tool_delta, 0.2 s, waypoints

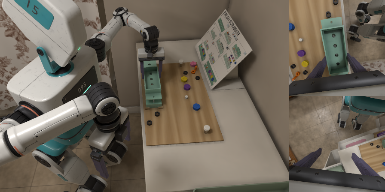R -103 642 350, 0 100 0, 42 0 91, 128. L 18 828 921, 0 100 0, -100 0 -7, 80. Base. Camera 926, -2 73 68, 100 2 0

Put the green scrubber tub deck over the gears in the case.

R500500500 L500500501500500500490 B500500500
